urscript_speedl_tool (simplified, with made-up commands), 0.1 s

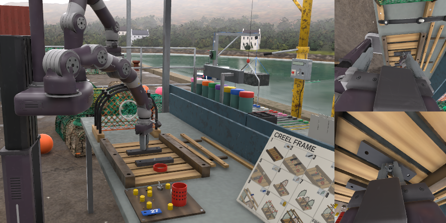R -106 545 1655, 0 100 0, 41 0 91, 19. L -292 173 1837, 0 100 0, 99 0 10, 94. Base. Camera 591, 0 21 98, 100 -2 0

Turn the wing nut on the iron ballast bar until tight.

right: speedl(in_tool([0.001, 0.006, 0.002, 0.03, -0.01, 2.12]), a=5)
right: rq_move(255)
left: speedl(in_tool([0.000, 0.000, 0.000, 0.00, 0.00, 0.00]), a=5)
left: rq_move(0)
set_base([0.000, 0.000, 0.00])
